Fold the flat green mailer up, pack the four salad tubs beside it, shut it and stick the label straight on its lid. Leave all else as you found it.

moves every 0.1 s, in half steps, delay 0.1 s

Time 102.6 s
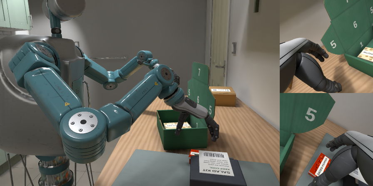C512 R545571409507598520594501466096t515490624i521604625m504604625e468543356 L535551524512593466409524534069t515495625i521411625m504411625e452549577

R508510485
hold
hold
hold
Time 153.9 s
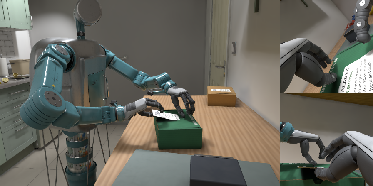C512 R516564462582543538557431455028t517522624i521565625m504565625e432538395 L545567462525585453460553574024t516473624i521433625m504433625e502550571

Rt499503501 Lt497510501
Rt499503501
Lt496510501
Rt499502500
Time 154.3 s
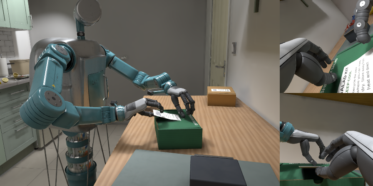C512 R516564462582543538557431455024t515526625i521565625m504565625e432538395 L545567461525584453460553574025t516473625i521433625m504433625e502550571

Lt496510501
Lt496511501
L503508503
L499500503
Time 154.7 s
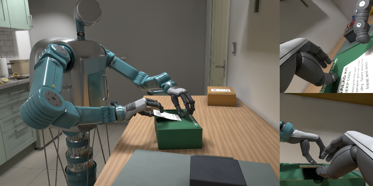C512 R516564462582543538557431455024t515527625i521565625m504565625e432538395 L545567461525585453460553574025t515473625i521433625m504433625e502550571

R506500498 L494492502
R514500498 L492486501500502500500
R520500498 L494484500t500505500
R522500497 Lt502496499
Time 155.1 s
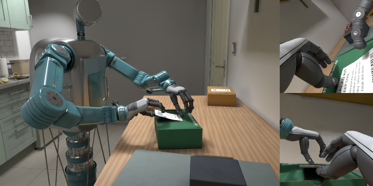C512 R518564462582543538557431455024t515527625i521565625m504565625e432538395 L544565462525585453460553575035t512483626i521433625m504433625e502549571

R522500495 Lt503492499
R522500495t501499500 Lt503492499
R524500496
R524500496 Lt501497500
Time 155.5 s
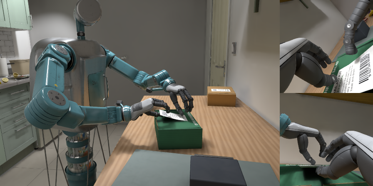C512 R523564461582543538557431455024t515526625i521565625m504565625e434538395 L544564462525585453460553575028t515476624i521433625m504433625e502549571

R518500496
R508500497
hold
hold
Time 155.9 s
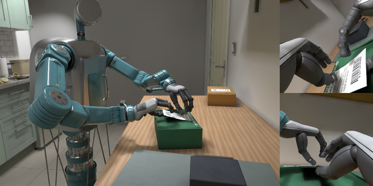C512 R526564461582543538557431455024t515526625i521565625m504565625e436538396 L544564462525585453460553575026t515474625i521433625m504433625e502549571

L497508499
L497516499
Rt499500499 L498518501
L498518501
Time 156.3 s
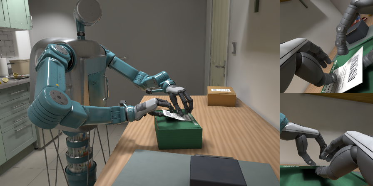C512 R526564461582543538557431455024t515526624i521565625m504565625e436538396 L543567461525585453460553575026t515474625i521433625m504433625e502550571

L500518500
L499520498
Rt501500500 L499520498t500503500
R500500500498500501500 Lt500506501
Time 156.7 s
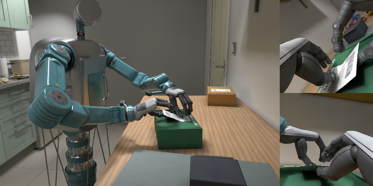C512 R526564461582543538557431455024t514526624i521565625m504565625e436538396 L543568461525584453461554575020t515468623i521433625m504433625e501551571

R501498502485500501500t501500501e508492497 Lt500508501
R501496504471500501500 L502514499t500510502
R501496504465500501500t501500501 Lt500511502
R500496506464500499500 Lt500512503
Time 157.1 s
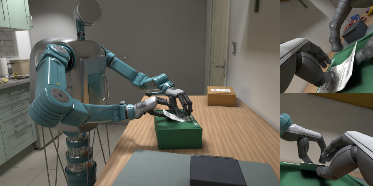C512 R526564461582548531557425466024t514526624i521565625m504565625e437537395 L543568461525584453461554575020t515468622i521433625m504433625e501551571

R500498506462500500500t501500500 Lt500513503
R502498506462500500500t501500500 Lt500514503
R502498506464500499500 Lt500515503
R502498506464500499500e515488501 Lt500516503
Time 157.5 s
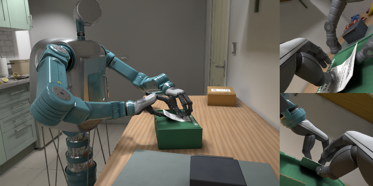C512 R526563462582555517557419488024t515526625i521565625m504565625e439536395 L543568461525584452461554574021t515469623i521433625m504433625e501551571

R502498506463500502500 Lt500517503
R502498506466500501500 Lt500517503
R501500504479500501500 Lt500518502
Lt500519502
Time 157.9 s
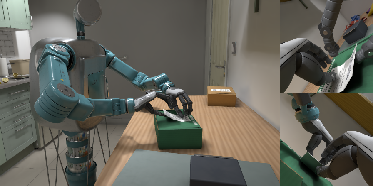C512 R526563463582557502557418509024t516526625i521565625m504565625e442534396 L543568461525584452461554574022t515470624i521433625m504433625e501551571

hold
Lt500520502
Rt499497499i500503500m500503500 Lt500521502
R502502499t499496499
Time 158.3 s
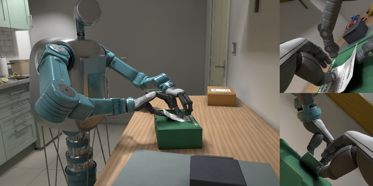C512 R526563463582557502557418510024t516526625i521565625m504565625e442534396 L543568461525584452461554574022t515470624i521433625m504433625e501551571

R504502501t499494500i500504500m500503500 Lt501522502
Rt499493500i500504500m500504500
R502502499t499492500i500504500m500504500 Lt501523502
Rt499492500i500504500m500505500 Lt500524502
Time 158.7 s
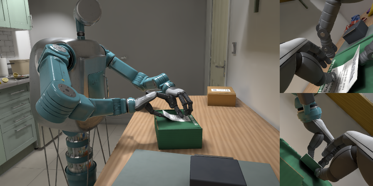C512 R526563463582557502557418509035t516520624i521570625m504570625e442535396 L543567461525584452461554574023t515471624i521433625m504433625e501551571

Rt499493500i500504500m500504500
R500500500t499493500i500505500m500505500 Lt500525501
R498498501t498493500i500505500m500504500
R494496502t498493500i500505500m500505500 Lt501525501
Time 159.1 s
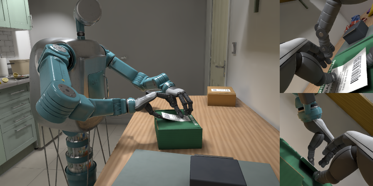C512 R526563463582557502557418509048t515512624i521575625m504575625e442535396 L543567461525584452461554574024t515472624i521433625m504433625e501551571

R494494500t499496500i500504500m500504500
R496496499t500501500i500504500m500505500 Lt501524501
R496496501t501504500i500503500
R498498501
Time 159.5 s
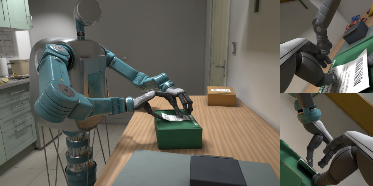C512 R525562463582557502557418509057t514508624i521580625m504581625e442534396 L543567461525584452461554574025t515473624i521433625m504433625e501551571

Rt501503500
hold
hold
R489500499
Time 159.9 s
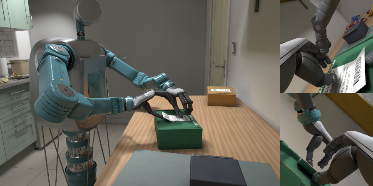C512 R525562463582557502557418509055t515511624i521581625m504582625e441534396 L543567461525584452461554574025t515473624i521433625m504433625e501551571

R480498498t500503500i500497500m500497500
R482498491504500499500t500505500i500495500m500495500 Lt500523502
R489498480508500499500t500505500
R496498461517500501500t500503500i500498500m500499500
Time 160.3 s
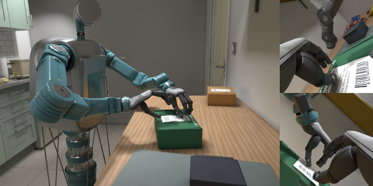C512 R521562462582557503557418508049t515514624i521578625m504579625e439534395 L543567461525584452461554574025t515473624i521433625m504433625e501551571

R502500442523500501500t500507500i500496500m500499500
R512508433525498500500t500501500i500499500
R519512435525500500500t500505500i500496500m500497500 Lt500523501
R517512448519500500500t500498500i500501500m500499500e482482491 L503520501
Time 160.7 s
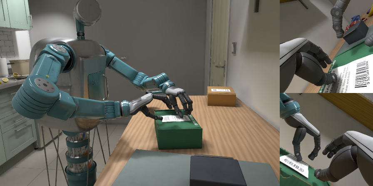C512 R523563448582556514557418493042t515519624i521575625m504577625e429528390 L543567461525584452461554574025t515473625i521433625m504433625e501551571

R513510462513500500500 L503516501
R508514479508500499500 L502514499
R503520491 L499512498t500521500
R501514497 L484514501t500519500
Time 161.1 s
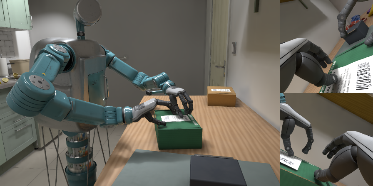C512 R524565443582554518557419487044t515517624i521576625m504576625e427527390 L543566460525584452461554574028t515476625i521433625m504433625e501550570

R502506499 L465516501
L456516502t501515500
L454518501t503513501
Rt499497500 L454518501t504511501e483524506
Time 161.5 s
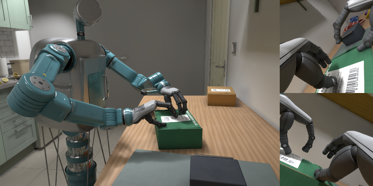C512 R524566443582554518557419487042t516519624i521576625m504576625e428528390 L536566460526584453461554575032t512480624i521433625m504433625e499553570

Rt499496500 L452518501t505510501
Rt499496501 L454518501t506509501
Rt499495501 L456516500t506508501
L472516499t506508501
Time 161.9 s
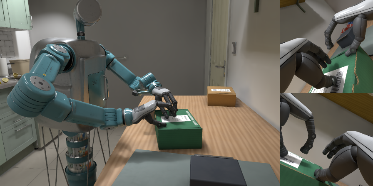C512 R524566443582554518557419487042t516519624i521576625m504576625e427528390 L526567461526584453461554575030t513478624i521433625m504433625e495559571

Rt498494500 L489514497t506507502
Lt506506502
hold
R502502499 L497510499t505506501
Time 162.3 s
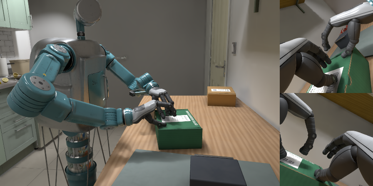C512 R524566443582554518557419487042t515519624i521576625m504576625e428528390 L524567461526584453461554575028t515476625i521433625m504433625e494559571

R501484497t498494501 L498490501t505506501
R501466496t498491500i500503500m500503500 L499470503t504509500i500497500m500497500
R499456490500500500500t500490500i500508500m500508500 L500454513t500509499i500491500m500491500
R500458481t501495500i500508500 L501454527t496508499i500486500m500486500
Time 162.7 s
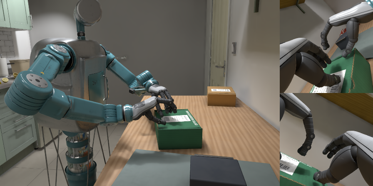C512 R524560442582555518557419487053t514511624i521579625m504579625e425525389 L524562462525585453460553575039t520484625i521430625m504430625e496557571

R501460466t501498500 L500456551t496507499i500486500m500486500
R501460453t501501500 L496454571
R501456439 L494456584
R500454429 L492460589t499501500e510478581
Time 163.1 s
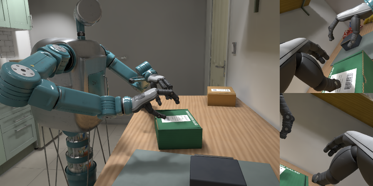C512 R525552434582555518557419487060t515509624i521584625m504584625e420520387 L524553473525585453460553575058t516490624i521417625m504417625e499556579

R500454424 L491462594
R499458427 L492466589
R499476454 L493480555
L497494518
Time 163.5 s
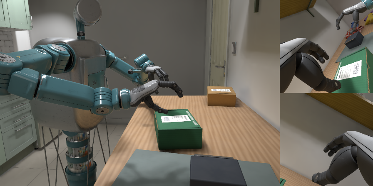C512 R524543419582555518557419487060t515509624i521584625m504584625e410512387 L522545492526584453460554575060t515491624i521416625m504416625e499551597

hold
hold
hold
hold
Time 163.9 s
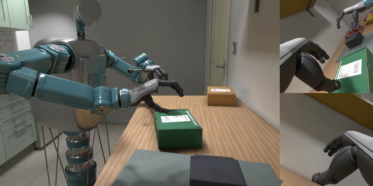C512 R525542418582555518557419487060t515509624i521584625m504584625e409511387 L522545493525585453460553575060t515491624i521416625m504416625e499550599

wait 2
R499500503
hold
R500500500
hold
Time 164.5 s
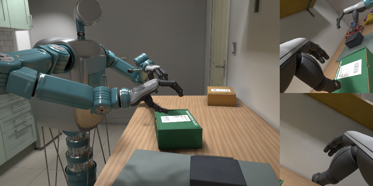C512 R524543418582554518557419487060t515509624i521584625m504584625e409511387 L522545493525585453460553575060t515491624i521416625m504416625e499550599

hold
hold
hold
hold
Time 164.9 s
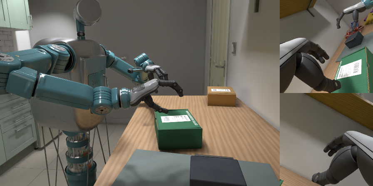C512 R524543418582555518557419487060t515509624i521584625m504584625e409511387 L522545493525585453460553575060t515491624i521416625m504416625e499550599

hold
hold
hold
hold
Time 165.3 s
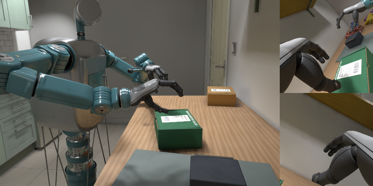C512 R524543418582555518557419487060t515509624i521584625m504584625e409511387 L522545493525585453460553575060t515491624i521416625m504416625e499550599

done
